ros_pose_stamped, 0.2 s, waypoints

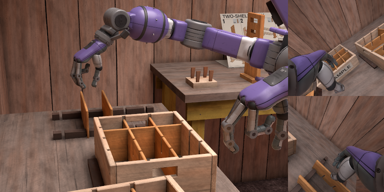R 672 -325 155, 0 1 -100, 97 25 0, 20, tips 15 29 124, 24 64 125, 6 65 125, -10 40 66. L 416 367 222, 6 -5 -100, -100 -2 -6, 64, tips 15 -7 125, 24 -85 126, 7 -86 125, -10 -40 66. Base. Camera 707 1003 506, -15 -95 -29, -99 16 0
right_pose: {position: {x: 0.6715, y: -0.3252, z: 0.1546}, orientation: {x: -0.614, y: -0.789, z: -0.004, w: 0.002}}
right_gripper: {position: 0.0204}
right_thumb: {thumb_x: 0.0152, thumb_y: 0.0291, thumb_z: 0.1242}
right_index: {index_x: 0.0236, index_y: 0.0644, index_z: 0.1251}
right_middle: {middle_x: 0.0063, middle_y: 0.0646, middle_z: 0.1250}
right_ring: {ring_x: -0.0100, ring_y: 0.0404, ring_z: 0.0657}
left_pose: {position: {x: 0.4158, y: 0.3668, z: 0.2222}, orientation: {x: -0.712, y: 0.701, z: -0.039, w: 0.003}}
left_gripper: {position: 0.0635}
left_thumb: {thumb_x: 0.0154, thumb_y: -0.0071, thumb_z: 0.1247}
left_index: {index_x: 0.0238, index_y: -0.0855, index_z: 0.1256}
left_middle: {middle_x: 0.0067, middle_y: -0.0857, middle_z: 0.1253}
left_ring: {ring_x: -0.0100, ring_y: -0.0404, ring_z: 0.0661}
base: {forward: 0.0000, left: 0.0000, turn_left: 0.000}

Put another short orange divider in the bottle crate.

right_pose: {position: {x: 0.6835, y: -0.3516, z: 0.1396}, orientation: {x: -0.671, y: -0.742, z: 0.000, w: 0.000}}
right_gripper: {position: 0.0200}
right_thumb: {thumb_x: 0.0153, thumb_y: 0.0293, thumb_z: 0.1237}
right_index: {index_x: 0.0236, index_y: 0.0637, index_z: 0.1250}
right_middle: {middle_x: 0.0063, middle_y: 0.0647, middle_z: 0.1250}
right_ring: {ring_x: -0.0101, ring_y: 0.0408, ring_z: 0.0656}
left_pose: {position: {x: 0.4158, y: 0.3669, z: 0.2220}, orientation: {x: -0.712, y: 0.701, z: -0.039, w: 0.003}}
left_gripper: {position: 0.0633}
left_thumb: {thumb_x: 0.0154, thumb_y: -0.0069, thumb_z: 0.1247}
left_index: {index_x: 0.0241, index_y: -0.0855, index_z: 0.1255}
left_middle: {middle_x: 0.0067, middle_y: -0.0859, middle_z: 0.1254}
left_ring: {ring_x: -0.0099, ring_y: -0.0405, ring_z: 0.0655}
base: {forward: 0.0001, left: -0.0001, turn_left: 0.000}
